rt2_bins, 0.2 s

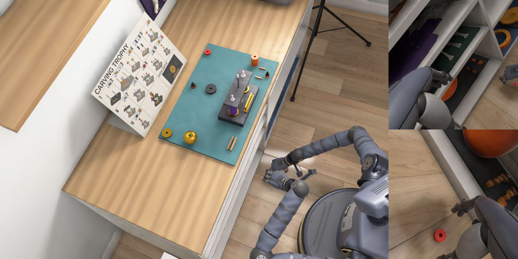R 475 -258 57, 0 -1 -100, 85 53 0, 84, tips 15 -1 124, 23 98 126, 6 99 125, -10 40 66, -21 39 59. L 429 -46 502, 0 0 -100, -91 42 0, 96, tips 15 12 123, 21 -106 124, 4 -106 125, -13 -107 122, -28 -104 102. Base. Camera 371 502 2114, 30 -36 -88, -90 -41 -13

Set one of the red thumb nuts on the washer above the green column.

0 128 128 126 128 128 128 86 128 134 128 128 122 128 128 122 128 128 128 128 128 128 128 128 128 128 128 128 128 0 128 128 128 128 128 128 128 128 128 128 128 128 128 128 128 128 128 128
